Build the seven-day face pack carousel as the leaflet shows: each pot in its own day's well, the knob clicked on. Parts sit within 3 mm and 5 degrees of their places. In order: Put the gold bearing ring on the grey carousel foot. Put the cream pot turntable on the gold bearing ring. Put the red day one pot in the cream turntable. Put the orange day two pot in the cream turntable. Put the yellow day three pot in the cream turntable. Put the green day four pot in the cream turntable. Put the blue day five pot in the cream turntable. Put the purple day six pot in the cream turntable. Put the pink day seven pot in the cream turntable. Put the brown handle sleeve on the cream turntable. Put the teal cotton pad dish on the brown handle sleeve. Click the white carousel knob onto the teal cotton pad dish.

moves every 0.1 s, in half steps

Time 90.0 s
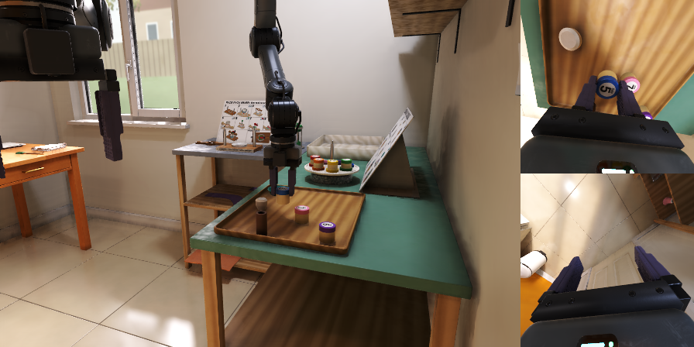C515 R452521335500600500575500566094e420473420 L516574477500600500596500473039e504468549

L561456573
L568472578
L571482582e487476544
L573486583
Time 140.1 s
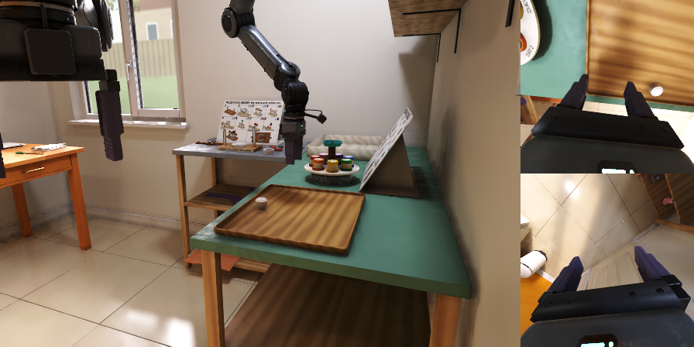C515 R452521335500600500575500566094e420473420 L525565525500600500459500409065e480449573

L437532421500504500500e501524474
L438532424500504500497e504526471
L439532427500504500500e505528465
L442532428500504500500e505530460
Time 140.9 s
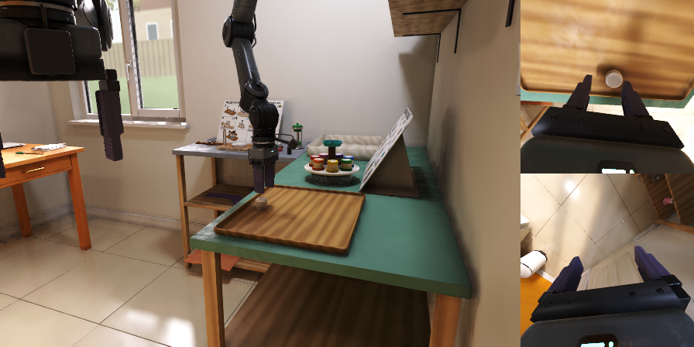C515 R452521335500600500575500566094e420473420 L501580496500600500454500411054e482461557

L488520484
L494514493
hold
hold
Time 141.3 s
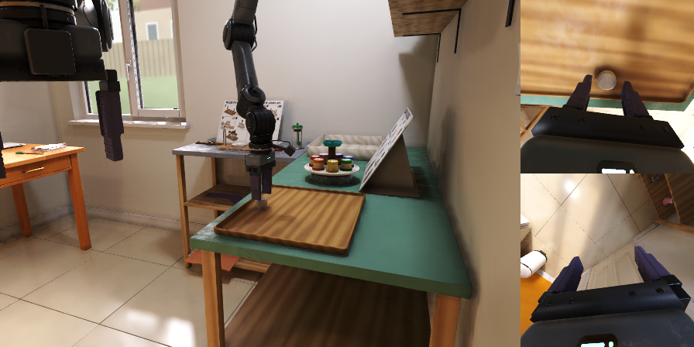C515 R452521335500600500575500566094e420473420 L500583494500600500454500411054e482463554

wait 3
L499502502
L497506501
L497510501
L500510500
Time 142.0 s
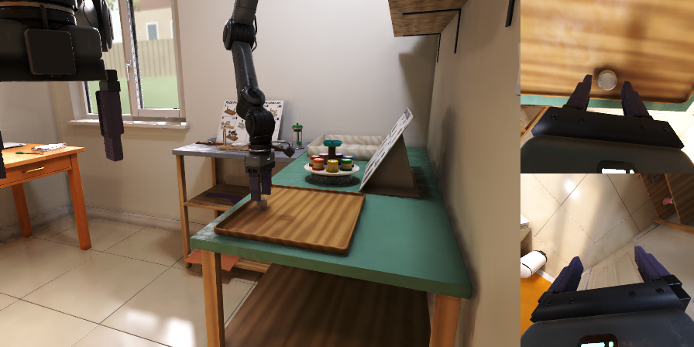C515 R452521335500600500575500566094e420473420 L499584494500600500454500411054e482463553

L500510500
L500512500
L501512498
L501510498
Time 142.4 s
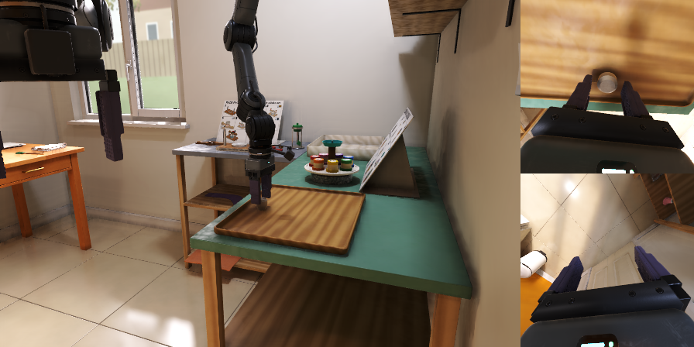C515 R452521335500600500575500566094e420473420 L499586494500600500454500411054e483464552

L500510500
L500510500
L500512500
L500510500
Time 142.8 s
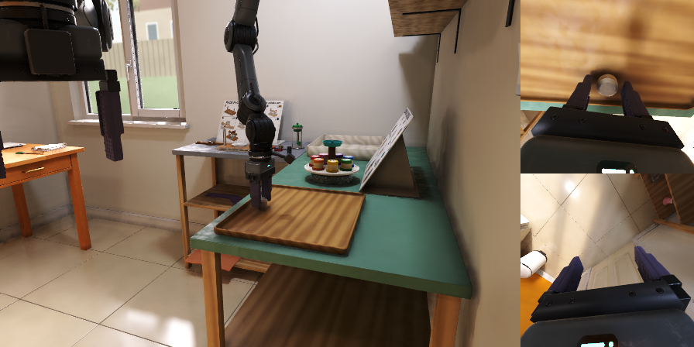C515 R452521335500600500575500566094e420473420 L500589494500600500454500411054e484465550

hold
hold
L500500500500500500460
L500500500500500500460
L500500500500500500460
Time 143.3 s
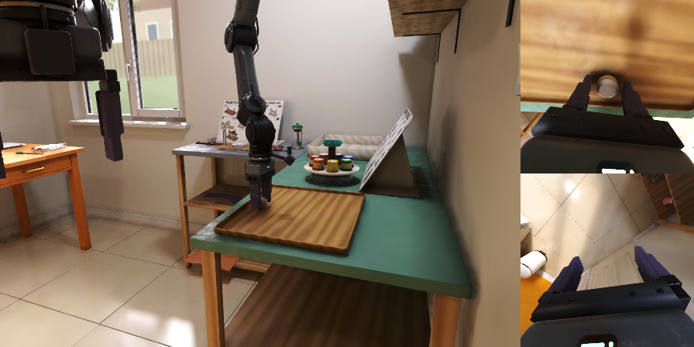C515 R452521335500600500575500566094e420473420 L499590494500600500454500411054e484465550

hold
L500500500500500500460
L500500500500500500490
L500498500500500500490
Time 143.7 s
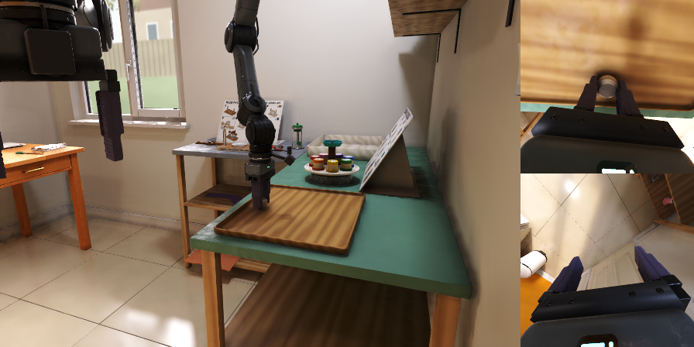C515 R452521335500600500575500566094e420473420 L499590494500600500454500411035e484465550

L500480500500500500490
L503458503e488484527
L522446521e489474543
L541442540e497468556
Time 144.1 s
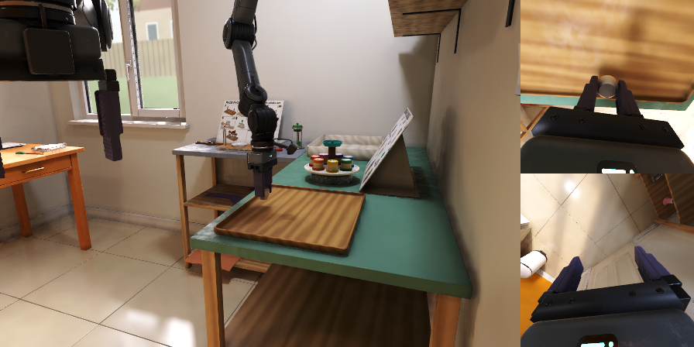C515 R452521335500600500575500566094e420473420 L502580497500600500454500411035e482462556

L561446556e501466557
L566454562e500468548
L572460565e500472539
L573464567e501476533
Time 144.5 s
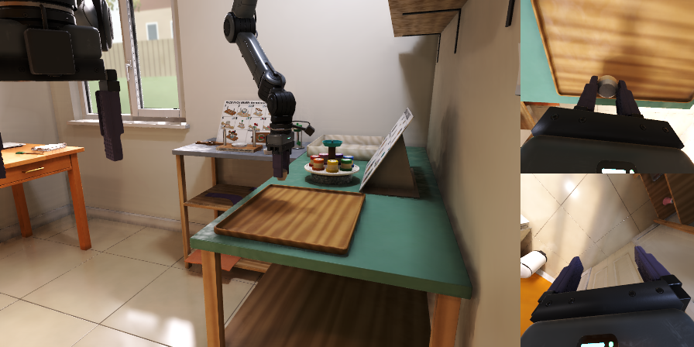C515 R452521335500600500575500566094e420473420 L517570511500600500454500411035e482455567

L573468567e501480527
L571468567e503484519
L571468567e506488516
L571468567e513492515
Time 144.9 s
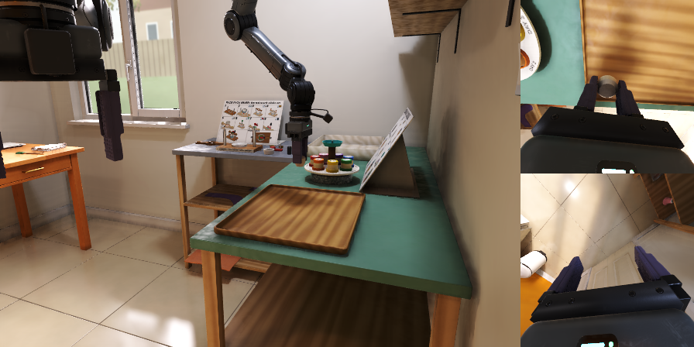C515 R452521335500600500575500566094e420473420 L533563525500600499454500411035e483451572

L572468569e518494514
L569466572e524494515
L563468574e529492519
L562468578e532488521
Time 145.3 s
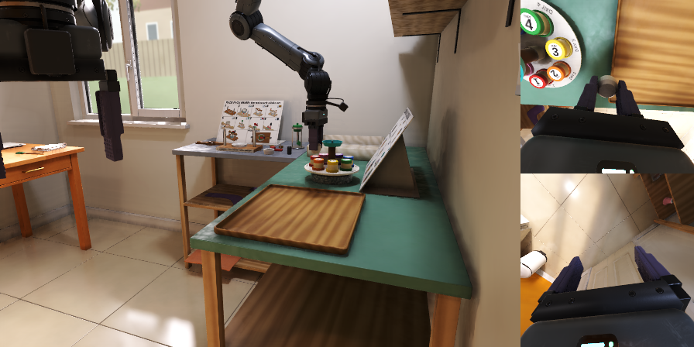C515 R452521335500600500575500566094e420473420 L548556542500600499454500411035e487449575

L559468579e533484524
L556468582e534482526
L550468584e533478528
L545468581e532476527
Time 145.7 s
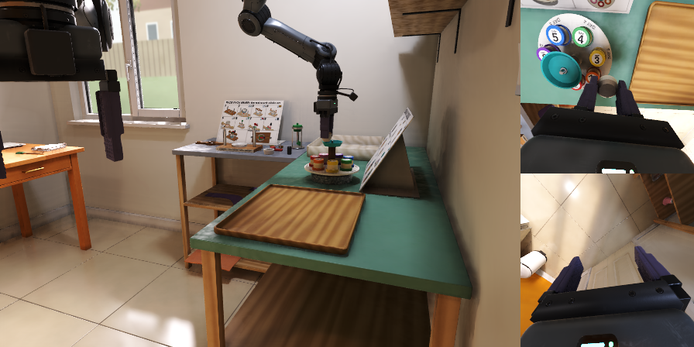C515 R452521335500600500575500566094e420473420 L559548560500600499454500411035e495445581

L538472576e527476523
L531476568e522478519
L526480555e519482515
L520484544
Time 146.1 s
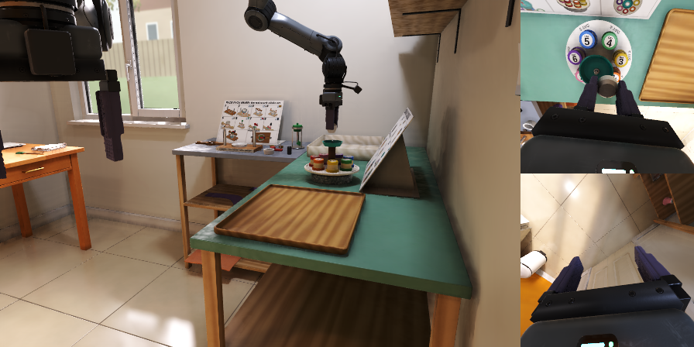C515 R452521335500600500575500566094e420473420 L566543574500600499454500411035e500440585

L514488533
L508492521
L504496511
hold
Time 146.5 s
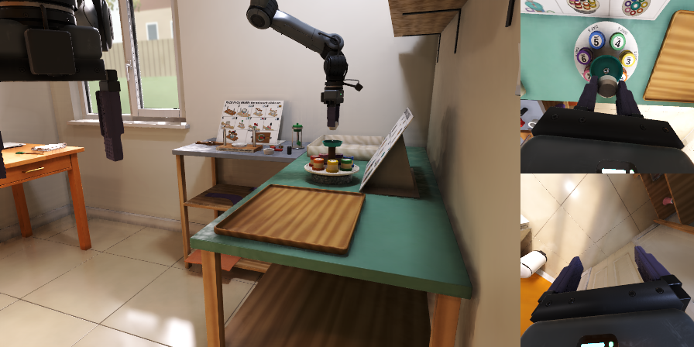C515 R452521335500600500575500566094e420473420 L567542578500600500454500411035e502438587

hold
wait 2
L502522501
L501542503
L499544502
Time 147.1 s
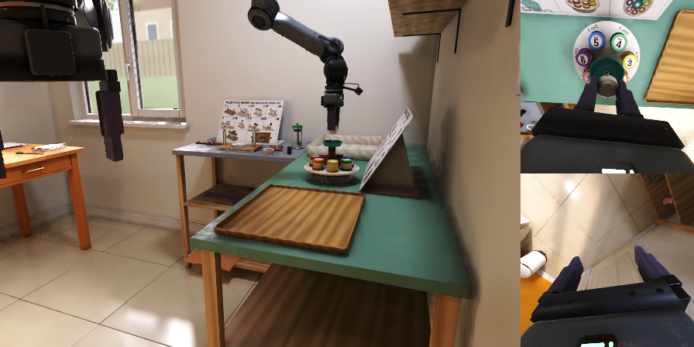C515 R452521335500600500575500566094e420473420 L567545578500600499454499411035e503440586

L499538502
L500528500
L500520500e502514490
L500516500
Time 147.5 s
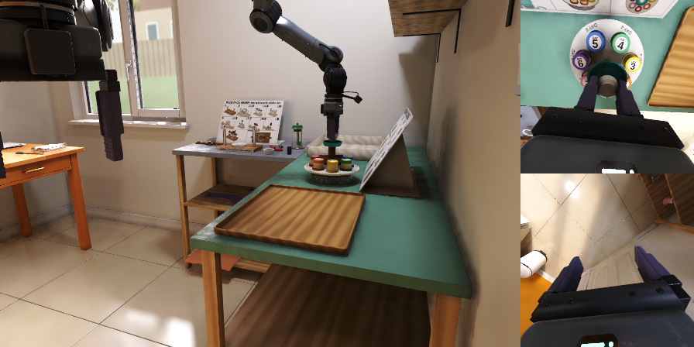C515 R452521335500600500575500566094e420473420 L567553578500600500454500411035e505443584

L500516500
L500510500
hold
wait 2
L500504500
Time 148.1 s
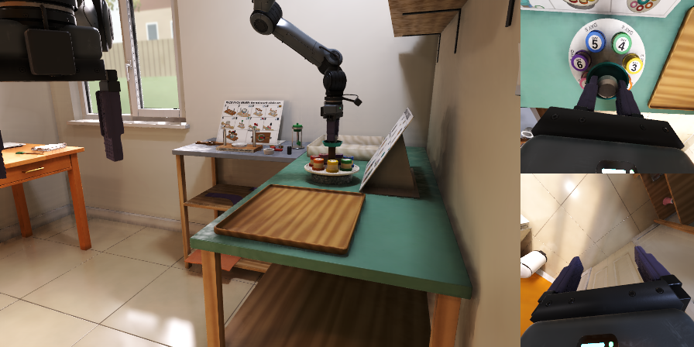C515 R452521335500600500575500566094e420473420 L567555578500600500454500411035e505444583

L500508500
L500510500
L500514500
L500518500
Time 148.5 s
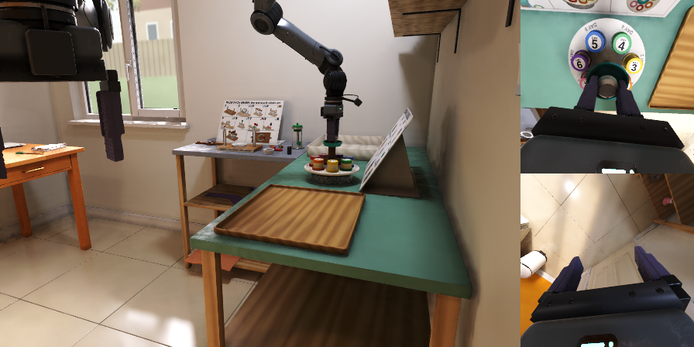C515 R452521335500600500575500566094e420473420 L567555578500600499454499411035e505444583

L500520500
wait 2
L500514500
L500508500
L500504500
L500500500
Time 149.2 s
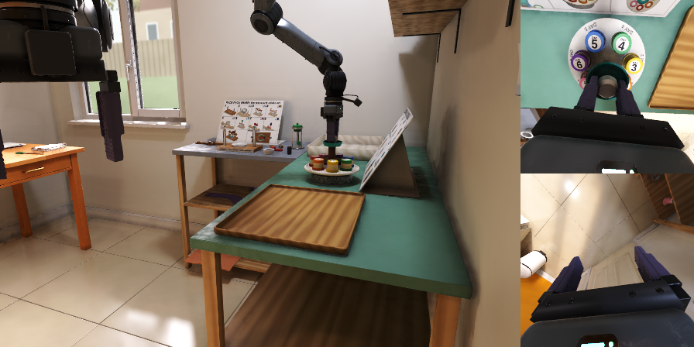C515 R452521335500600500575500566094e420473420 L567555578500600499454499411035e505444583

L500496500
hold
L500494500
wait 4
L500496500
L500498500502500501515
hold
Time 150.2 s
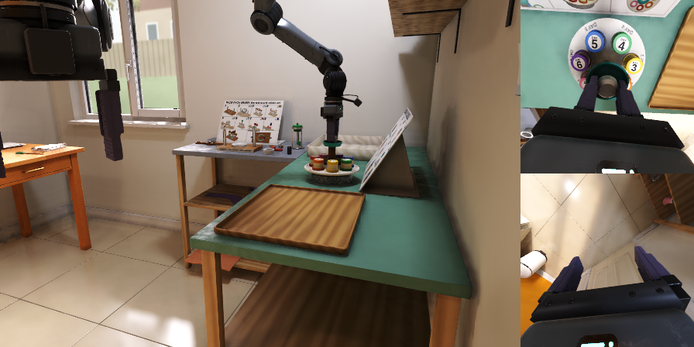C515 R452521335500600500575500566094e420473420 L567555578500600499454499411035e506444583

L500500500
hold
L500496500
L500478500
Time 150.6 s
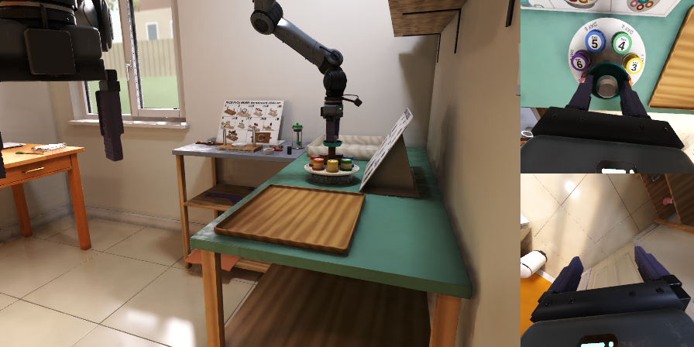C515 R452521335500600500575500566094e420473420 L567555578500600500454500411050e506443583

L500458500e483486510
L498438495
L492428483
L486430463
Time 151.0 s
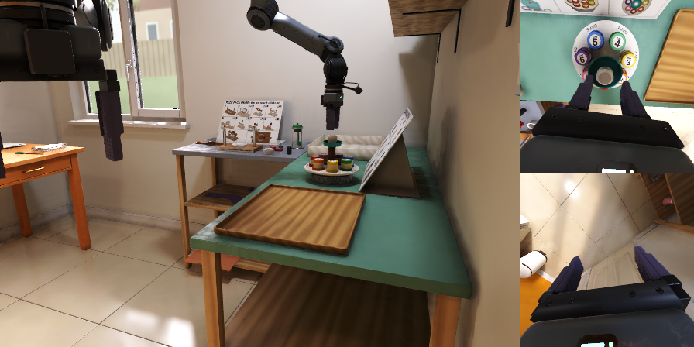C515 R452521335500600500575500566094e420473420 L567542576500600500454500411050e501439587

L478438442
L473454429e472500499
L471472423
L472486426
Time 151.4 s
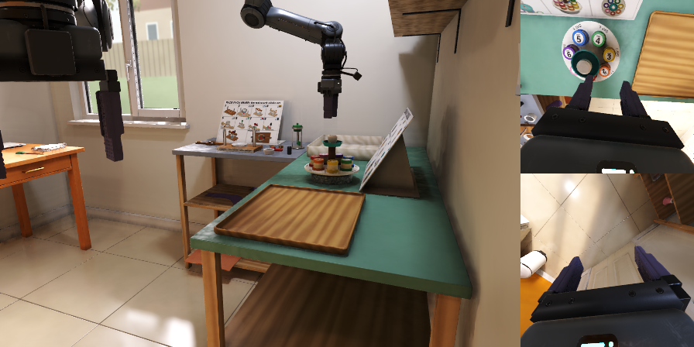C515 R452521335500600500575500566094e420473420 L561532562500600500454500411050e496438587

L476492437
L480496447498500499500
L486496459
L489498471
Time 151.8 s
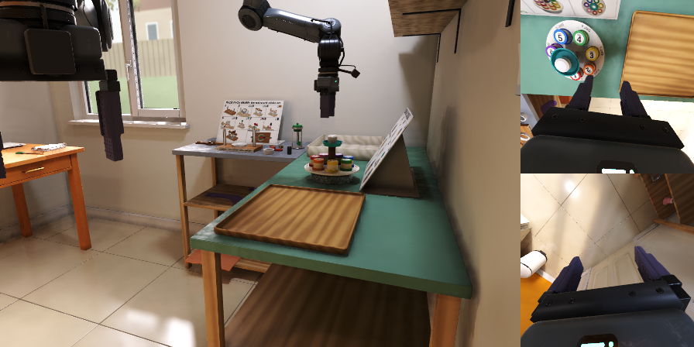C515 R452521335500600500575500566094e420473420 L557530551500600500454500411050e495440585

L493498482
Le498506495
hold
hold
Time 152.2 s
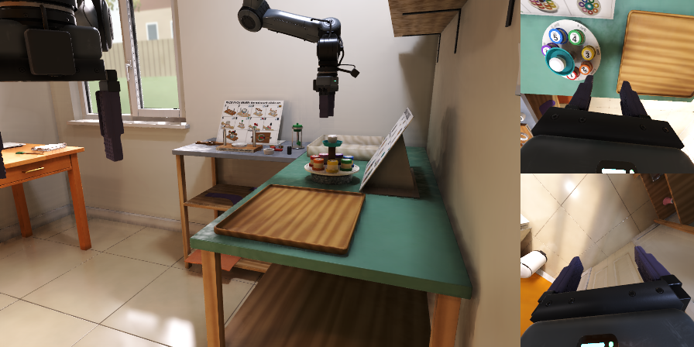C515 R452521335500600500575500566094e420473420 L556530548500600500454500411050e494441584

L500500500
hold
hold
hold
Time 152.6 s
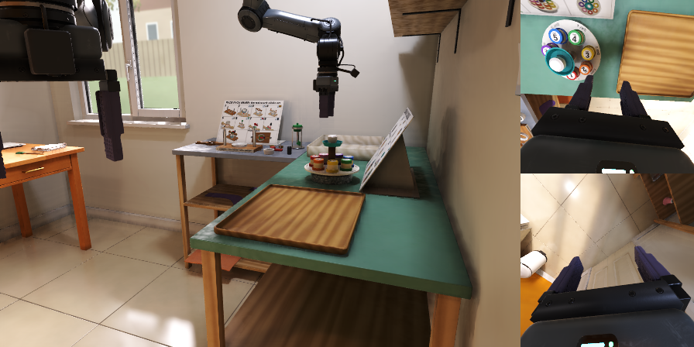C515 R452521335500600500575500566094e420473420 L556530548500600500454500411050e494441584

hold
hold
hold
hold
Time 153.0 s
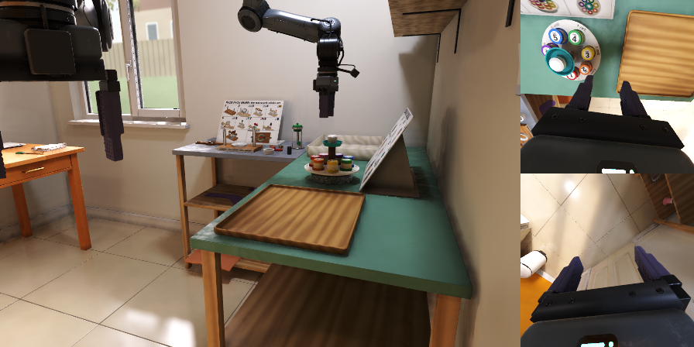C515 R452521335500600500575500566094e420473420 L556530548500600500454500411050e494441584

done
